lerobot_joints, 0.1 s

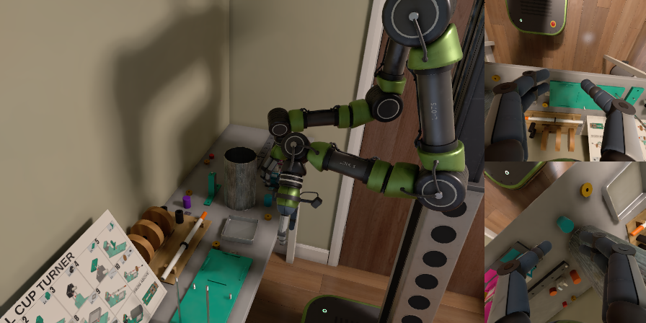R joints -18 -5 89 -15 -99 -40, 414 -119 898, 19 25 -95, 51 80 31, 41, tips 0 -30 145, 12 29 146, -12 28 147. L joints -11 -26 120 -40 -100 -84, 293 250 993, 0 0 -100, 0 100 0, 47, tips 0 33 145, 12 -31 147, -12 -31 147. Torso joints 842. Base. Camera 157 1104 1751, 25 -81 -53, -95 -30 2
{"right_j1.pos": -17.6, "right_j2.pos": -4.9, "right_j3.pos": 88.7, "right_j4.pos": -15.3, "right_j5.pos": -99.4, "right_j6.pos": -39.7, "right_grip.pos": 32, "right_thumb_x.pos": 0.0, "right_thumb_y.pos": -29.6, "right_thumb_z.pos": 145.2, "right_index_x.pos": 11.5, "right_index_y.pos": 28.7, "right_index_z.pos": 146.1, "right_middle_x.pos": -11.5, "right_middle_y.pos": 28.2, "right_middle_z.pos": 146.6, "left_j1.pos": -11.1, "left_j2.pos": -25.7, "left_j3.pos": 119.7, "left_j4.pos": -39.9, "left_j5.pos": -100.3, "left_j6.pos": -83.8, "left_grip.pos": 37, "left_thumb_x.pos": 0.0, "left_thumb_y.pos": 32.9, "left_thumb_z.pos": 145.3, "left_index_x.pos": 11.5, "left_index_y.pos": -31.5, "left_index_z.pos": 146.6, "left_middle_x.pos": -11.5, "left_middle_y.pos": -31.5, "left_middle_z.pos": 146.6, "t1.pos": 842.1, "forward.pos": 0.0, "left.pos": 0.0, "turn_left.pos": 0.0}

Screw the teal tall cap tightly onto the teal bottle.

{"right_j1.pos": -19.9, "right_j2.pos": -1.7, "right_j3.pos": 82.8, "right_j4.pos": -19.4, "right_j5.pos": -94.0, "right_j6.pos": -55.4, "right_grip.pos": 33, "right_thumb_x.pos": 0.0, "right_thumb_y.pos": -29.7, "right_thumb_z.pos": 145.1, "right_index_x.pos": 11.5, "right_index_y.pos": 28.8, "right_index_z.pos": 146.0, "right_middle_x.pos": -11.5, "right_middle_y.pos": 28.7, "right_middle_z.pos": 145.9, "left_j1.pos": -11.1, "left_j2.pos": -25.7, "left_j3.pos": 119.7, "left_j4.pos": -39.9, "left_j5.pos": -100.3, "left_j6.pos": -83.9, "left_grip.pos": 38, "left_thumb_x.pos": 0.0, "left_thumb_y.pos": 33.1, "left_thumb_z.pos": 145.4, "left_index_x.pos": 11.5, "left_index_y.pos": -32.1, "left_index_z.pos": 146.2, "left_middle_x.pos": -11.5, "left_middle_y.pos": -32.1, "left_middle_z.pos": 146.2, "t1.pos": 842.1, "forward.pos": 0.0, "left.pos": 0.0, "turn_left.pos": 0.0}
